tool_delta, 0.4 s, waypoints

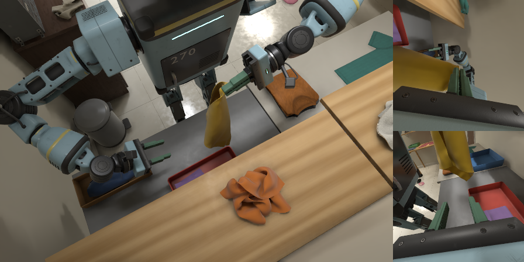R -159 791 253, 80 42 42, 47 -1 -88, 45. L 50 560 341, -84 26 -48, -35 -93 10, 2. Base. Camera 1045, -5 93 37, 100 6 0

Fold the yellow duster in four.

L500500500500500500501 B500500500
